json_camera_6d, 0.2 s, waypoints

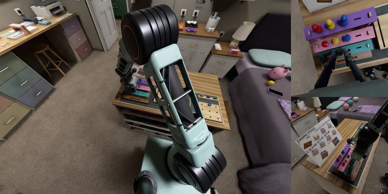R -102 -62 795, 7 30 95, 97 20 -13, 29. Base. Camera 730, 0 -56 -83
{"arm": {"position": [-0.102, -0.062, 0.795], "rotation": [0.228, -0.933, 0.280, 0.971, 0.198, -0.131], "gripper": 0.029}, "base": [0.000, 0.000, 0.000]}

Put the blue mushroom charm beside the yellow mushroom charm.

{"arm": {"position": [-0.091, -0.079, 0.769], "rotation": [0.226, -0.934, 0.278, 0.971, 0.194, -0.137], "gripper": 0.040}, "base": [0.000, 0.000, 0.000]}
